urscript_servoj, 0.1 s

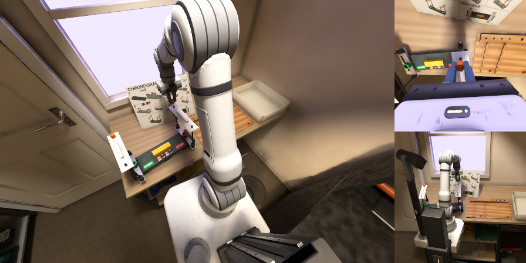R joints -3 20 103 0 58 -11, 562 27 298, 0 0 -100, 24 -97 -1, 18. Torso joints 554. Base. Head -23 54. Camera -9 121 776, 54 -23 -81, -39 -92 0
servoj([-0.0522, 0.3452, 1.7932, 0.0057, 1.0074, -0.1919])
rq_move(213)
set_torso([0.554])
set_base([0.000, 0.000, 0.0000])
set_head([-0.4004, 0.9393])

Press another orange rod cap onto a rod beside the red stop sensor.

servoj([-0.0495, 0.3608, 1.8140, 0.0058, 0.9718, -0.1948])
rq_move(255)
